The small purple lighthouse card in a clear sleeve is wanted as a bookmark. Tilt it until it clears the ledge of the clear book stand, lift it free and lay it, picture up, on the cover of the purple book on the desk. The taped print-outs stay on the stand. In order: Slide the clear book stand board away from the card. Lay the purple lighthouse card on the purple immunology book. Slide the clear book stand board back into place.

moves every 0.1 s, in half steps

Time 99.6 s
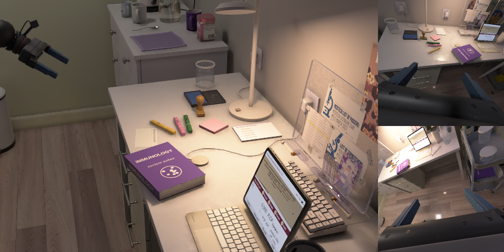C529 R374636350562565544537525410110e272702301 L397651623585553494492502400110e234593665

R497498500 L497498500
R497502500 L497500500
R497510500e500512500 L497510500e506516503
R499524499e501526499 L499524499e506532503
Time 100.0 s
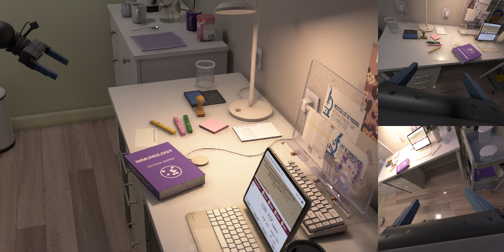C529 R374638350562565544537525410110e271703302 L397653623585553494492502400110e234593665

R500538500e501538499 L499538499e506544503
R500548500e499548501 L500548500e507550504
R497548500e497550503 L499548501e507550504
R497542500e499544501 L497542500e506546503
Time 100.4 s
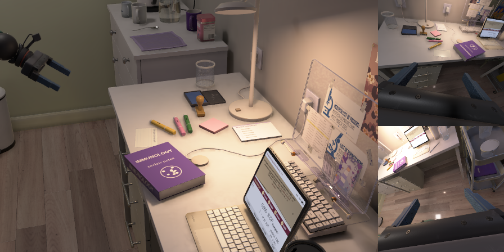C529 R374648350562565544537525410110e271713302 L397664623585553494492502400110e235603665

R497538500e500540500 L497540500e504544501
R497538500e500540500 L497538500e506544503
R497536500e501536499 L499534499e504540501
R499536499e500536497 L499534499e504540501
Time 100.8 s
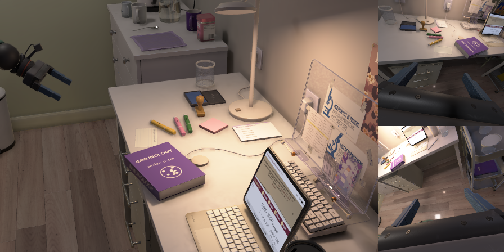C529 R374657350562565544537525410110e271722302 L397672623585553494492502400110e234612665

R499540499e500542500 L497540500e504544501
R497538500e500540500 L497540500e504544501
R497536500e501538499 L499536499e504542501
R497538500e500538497 L500536500e504544501
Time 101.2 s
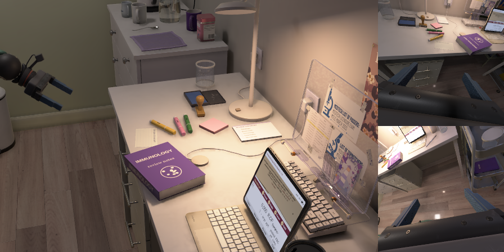C529 R374666350562565544537525410110e271731302 L397681622585553494492502400110e234621665

R500540500e500540497 L499538501e504544501
R500532500e501534496 L497534500e503540500
R497520500e504524493 L497522500e501532499
R497508500 Le503518500
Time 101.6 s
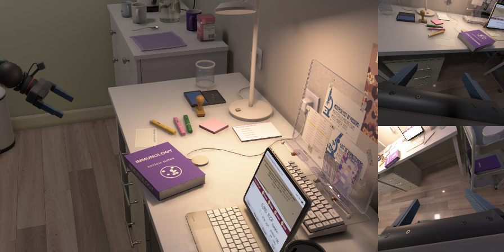C529 R374672350562565544537525410110e272738301 L397688623585553494492502400110e234628665

hold
hold
L499500499
hold
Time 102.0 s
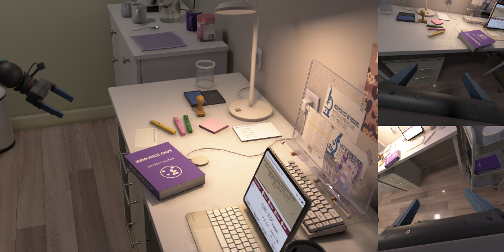C529 R374672350562565544537525410110e272738301 L397687623585553494492502400110e234629665

L503498497499500499460
L523490488496498499460
L545484477490496499460
L566480467484494496460
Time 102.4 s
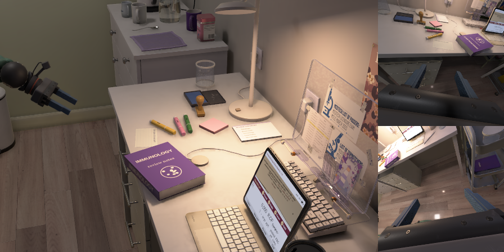C529 R374672350562565544537525410110e272738301 L404685619585552493494496400060e240633667

L579474463482492496469
R497498500 L586472458479490496500e605602536
L592472455477490495500e620618529
L593472454479490493500
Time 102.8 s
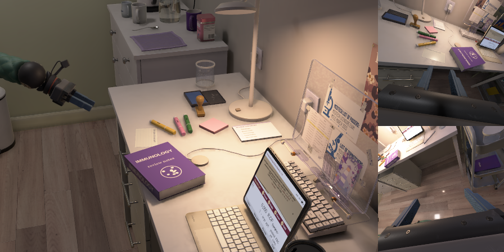C529 R374672350562565544537525410110e272738301 L420681612587549491500483401039e261654675

L594472452477490495500
L596474451477490495500
L593476451477490495500
L591476452477490495500
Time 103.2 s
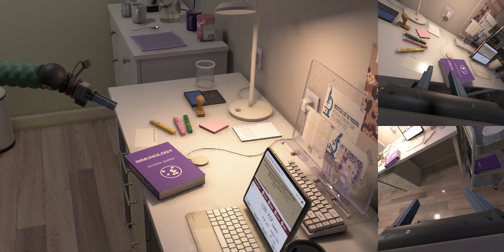C529 R374672350562565544537525410110e272738301 L441676602589544490506466406039e289678674

L593476451476490493500e633590459
L596480451476490493500e625582452
L594480452477490495500
L594484452476488493500
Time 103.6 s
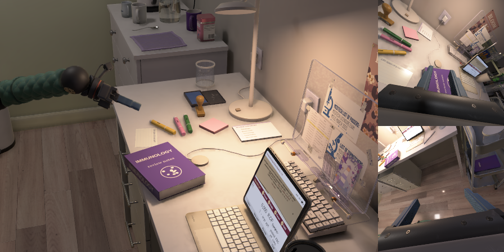C529 R374672350562565544537525410110e272738301 L462672591591539489511450414039e316696665

L596486451476488493500
L594488452476488493500
L593486454476488493500
L596490451474488495500
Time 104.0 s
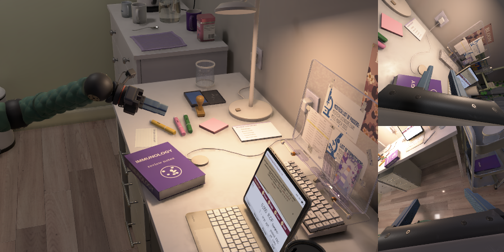C529 R374672350562565544537525410110e271738302 L484670581594533490516435426039e339707650

L594492452474490495500
L597494452473488493500
L597496455473488493500
L594498455473488493500
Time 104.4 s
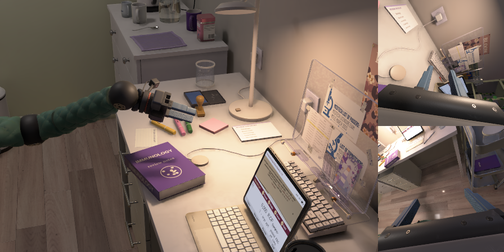C529 R374672350562565544537525410110e271738302 L505669571596528492518421441039e358714632

L594500455473488493500
L594504455473486493500
L596506457472486492500
L596510460472488492500
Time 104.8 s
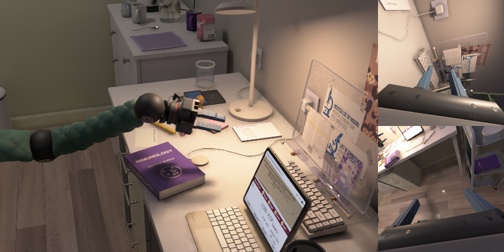C529 R374672350562565544537525410110e271739302 L528671559597522496519409463039e373718611

L593512462472488492500e560516385
L594516461470486493500
L593520462472486495500
L592522467473486493500
